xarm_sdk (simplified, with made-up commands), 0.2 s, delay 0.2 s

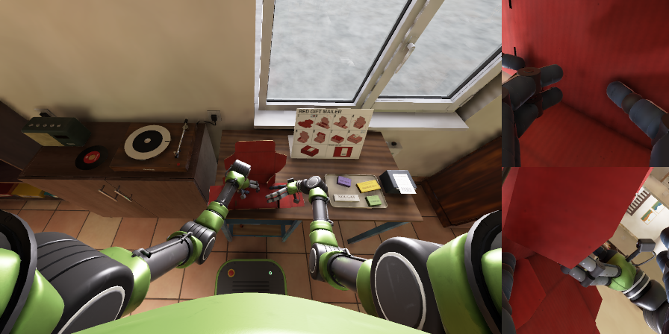R 488 -103 73, -10 93 -36, -71 19 68, 126, tips 0 -75 146, 12 74 147, -12 74 147. L 521 -6 32, 7 -49 -87, -10 86 -50, 40, tips 0 28 145, 12 -28 147, -12 -28 147. Base. Head 0 58. Camera 99 -2 946, 53 0 -85, 0 -100 0
right.set_servo_cartesian([487.7, -102.6, 72.8, 117.9, 39.3, -155.2])
right.set_gripper_position(850)
right.move_thumb(0.0, -75.0, 145.8)
right.move_index(11.5, 73.7, 146.7)
right.move_middle(-11.5, 73.8, 146.5)
left.set_servo_cartesian([520.7, -5.8, 32.2, -150.1, 0.5, -172.9])
left.set_gripper_position(267)
left.move_thumb(0.0, 28.4, 145.0)
left.move_index(11.5, -28.2, 146.9)
left.move_middle(-11.5, -28.2, 146.9)
base.move(0.0, 0.0, 0.0)
head.move(0.0, 57.9)

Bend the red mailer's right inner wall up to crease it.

right.set_servo_cartesian([481.6, -175.0, 105.1, 107.4, 21.4, -179.1])
right.set_gripper_position(847)
right.move_thumb(0.0, -74.8, 145.6)
right.move_index(11.5, 73.6, 146.8)
right.move_middle(-11.5, 73.5, 146.9)
left.set_servo_cartesian([515.9, -2.7, 18.8, -149.8, 0.0, -172.9])
left.set_gripper_position(479)
left.move_thumb(0.0, 60.2, 145.3)
left.move_index(11.5, -28.1, 147.0)
left.move_middle(-11.5, -28.1, 147.0)
base.move(0.2, 0.1, 0.0)
